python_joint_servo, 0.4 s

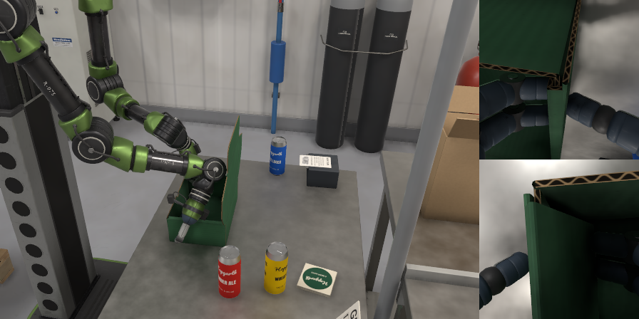R joints -21 16 58 -35 -107 -83, 423 -139 22, -42 -6 -91, -8 100 -3, 44, tips 0 -29 130, 12 30 132, -12 33 132. L joints -31 -12 99 -39 -89 -48, 430 108 63, 40 -12 -91, 1 99 -13, 4, tips 0 12 127, 12 -9 129, -12 -9 129. Torso joints 738. Base. Camera 797 -1140 943, -16 84 -52, 98 19 1
right.servo_j([-0.365, 0.285, 1.015, -0.602, -1.874, -1.448])
right.gripper.move(0.044)
right.move_thumb(0.000, -0.029, 0.130)
right.move_index(0.012, 0.030, 0.132)
right.move_middle(-0.012, 0.033, 0.132)
left.servo_j([-0.545, -0.202, 1.735, -0.684, -1.556, -0.838])
left.gripper.move(0.004)
left.move_thumb(0.000, 0.012, 0.127)
left.move_index(0.012, -0.009, 0.129)
left.move_middle(-0.012, -0.009, 0.129)
torso.move(0.738)
base.move(0.000, 0.000, 0.000)

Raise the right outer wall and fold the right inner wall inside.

right.servo_j([-0.375, 0.304, 0.963, -0.619, -1.864, -1.424])
right.gripper.move(0.029)
right.move_thumb(0.000, -0.022, 0.127)
right.move_index(0.012, 0.023, 0.129)
right.move_middle(-0.012, 0.022, 0.129)
left.servo_j([-0.541, -0.200, 1.726, -0.683, -1.550, -0.839])
left.gripper.move(0.000)
left.move_thumb(0.000, 0.007, 0.125)
left.move_index(0.012, -0.004, 0.126)
left.move_middle(-0.012, -0.003, 0.127)
